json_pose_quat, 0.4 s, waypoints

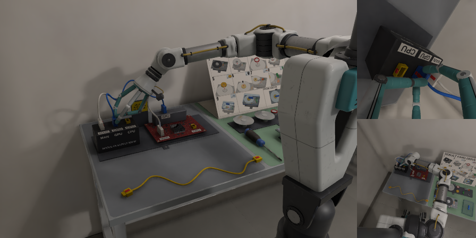R 679 189 104, 13 66 -74, 12 73 67, 27, tips 0 18 186, 18 10 200, -18 10 200. Base. Camera -228 540 607, 73 -50 -47, -57 -82 1
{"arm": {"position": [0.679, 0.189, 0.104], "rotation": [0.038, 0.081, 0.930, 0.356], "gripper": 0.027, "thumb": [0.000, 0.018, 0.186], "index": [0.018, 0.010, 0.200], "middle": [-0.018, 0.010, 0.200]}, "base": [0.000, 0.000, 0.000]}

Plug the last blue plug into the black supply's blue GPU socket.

{"arm": {"position": [0.680, 0.187, 0.106], "rotation": [0.036, 0.082, 0.934, 0.346], "gripper": 0.014, "thumb": [0.000, 0.017, 0.192], "index": [0.008, 0.008, 0.199], "middle": [-0.010, 0.008, 0.198]}}
